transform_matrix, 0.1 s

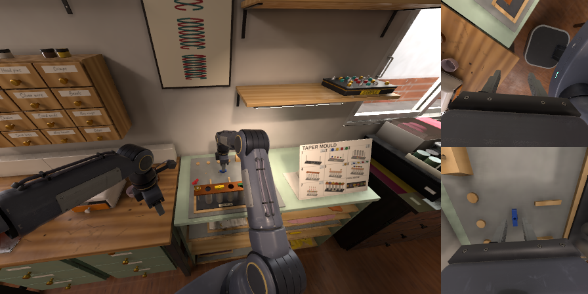R 593 -359 62, 0 0 -100, -93 36 0, 32. L 403 18 244, 0 0 -100, -99 -14 0, 60. Base. Camera 49 -42 738, 68 -37 -63, -48 -88 0
right matrix: -0.356 -0.934 0.003 0.593 -0.934 0.356 0.002 -0.359 -0.003 -0.002 -1.000 0.062; gripper: 0.032
left matrix: 0.142 -0.990 -0.004 0.403 -0.990 -0.142 0.005 0.018 -0.005 0.003 -1.000 0.244; gripper: 0.060
base: 0.000 0.000 0.000

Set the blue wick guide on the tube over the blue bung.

right matrix: -0.356 -0.934 0.002 0.593 -0.934 0.356 0.001 -0.359 -0.002 -0.002 -1.000 0.055
left matrix: 0.142 -0.990 -0.004 0.403 -0.990 -0.142 0.004 0.018 -0.005 0.003 -1.000 0.244
